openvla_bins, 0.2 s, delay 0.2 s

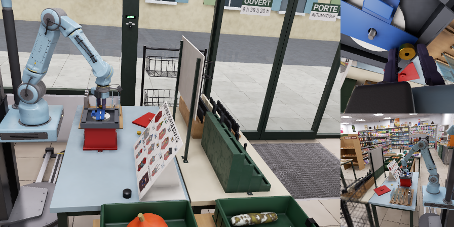R -347 -36 1534, -9 91 41, -75 -33 57, 31. Base. Camera 1625, 9 -90 -42

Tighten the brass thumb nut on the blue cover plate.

128 126 133 136 49 92 108 128 128 128
